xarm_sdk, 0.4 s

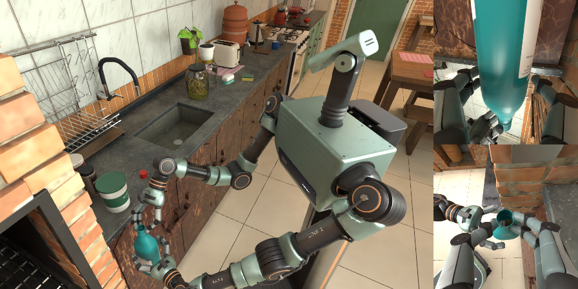R 644 -91 223, 47 48 -74, 71 -71 0, 20, tips 0 -20 145, 12 19 147, -12 15 146. L 647 -79 113, 44 -90 -7, 90 44 3, 85, tips 0 54 146, 12 -49 147, -12 -49 147. Camera 564 518 1025, -24 -76 -61, -96 29 1
right.set_servo_cartesian([643.7, -91.3, 223.0, -179.6, -42.6, 44.9])
right.set_gripper_position(135)
right.move_thumb(0.0, -19.9, 145.1)
right.move_index(11.5, 19.3, 146.5)
right.move_middle(-11.5, 15.1, 146.2)
left.set_servo_cartesian([646.5, -78.9, 112.6, 158.9, 85.8, 94.8])
left.set_gripper_position(574)
left.move_thumb(0.0, 53.8, 145.5)
left.move_index(11.5, -48.5, 146.6)
left.move_middle(-11.5, -48.5, 146.6)

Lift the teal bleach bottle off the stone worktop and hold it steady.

right.set_servo_cartesian([643.5, -91.7, 224.8, -179.6, -42.7, 44.9])
right.set_gripper_position(36)
right.move_thumb(0.0, 1.3, 136.1)
right.move_index(11.5, 0.5, 138.6)
right.move_middle(-11.5, -0.7, 140.0)
left.set_servo_cartesian([646.1, -78.9, 112.8, 159.0, 85.7, 94.9])
left.set_gripper_position(488)
left.move_thumb(0.0, 47.4, 145.5)
left.move_index(11.5, -40.8, 146.6)
left.move_middle(-11.5, -40.8, 146.6)
